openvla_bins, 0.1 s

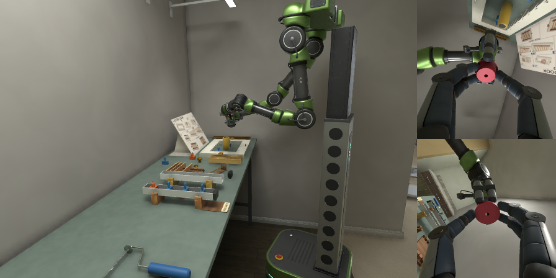R 140 -155 1581, -14 -25 -96, -12 -96 27, 36, tips 0 -27 145, 12 27 146, -12 26 146. L 136 -161 1558, 16 11 98, -98 17 14, 27, tips 0 23 145, 12 -22 147, -12 -21 147. Base. Camera 507, -4 -97 -23

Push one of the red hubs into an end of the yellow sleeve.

128 128 128 128 128 128 44 128 128 128 128 128 128 128 128 128 128 128 128 128 128 128 27 128 132 129 128 123 130 128 125 129 128 128 128
